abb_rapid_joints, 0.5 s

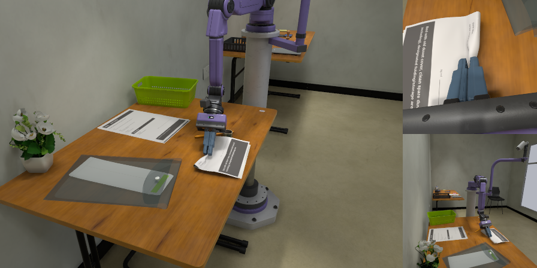R joints -56 24 86 95 156 46 0, 426 405 21, 40 59 -70, 83 -56 0, 4. Camera 775 1186 526, -34 -82 -46, -92 39 0
MoveAbsJ [-55.8,23.7,86.3,94.8,156.5,46.5,-0.4], vmax, fine, tool0;
g_MoveTo 4.3;

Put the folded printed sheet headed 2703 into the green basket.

MoveAbsJ [-56.6,24.8,71.4,108.2,155.5,45.6,0.5], vmax, fine, tool0;
g_MoveTo 0.0;
